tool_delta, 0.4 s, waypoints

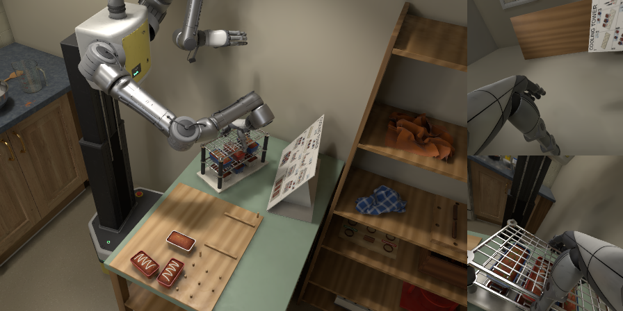R 71 1073 1304, -9 99 -4, -66 -3 75, 104, tips 9 -12 130, 25 121 129, 7 116 132, -11 120 127. L 42 730 1574, 53 37 76, -84 36 42, 104, tips 9 10 133, 25 -112 135, 6 -113 135, -11 -113 131. Camera 1245, 4 66 75, 100 -7 0

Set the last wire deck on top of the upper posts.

R499499505500500500496t500516503i499487505m500498500r500497501 L500500500
